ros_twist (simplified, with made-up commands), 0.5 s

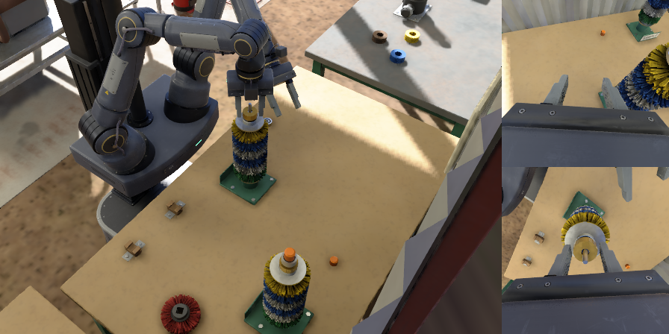R 438 0 1029, 0 0 -100, 77 64 0, 46. L 469 140 949, 72 -31 -62, -39 -92 0, 55. Base. Camera 971 -731 1894, -37 52 -77, 81 59 0

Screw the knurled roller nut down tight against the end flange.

right_twist: {linear: {x: 0.000, y: 0.001, z: 0.001}, angular: {x: 0.00, y: 0.00, z: 0.01}}
right_gripper: {position: 0.029}
left_twist: {linear: {x: 0.000, y: 0.000, z: 0.000}, angular: {x: 0.00, y: 0.00, z: 0.00}}
left_gripper: {position: 0.055}
cmd_vel: {linear: {x: 0.000, y: 0.000}, angular: {z: 0.000}}
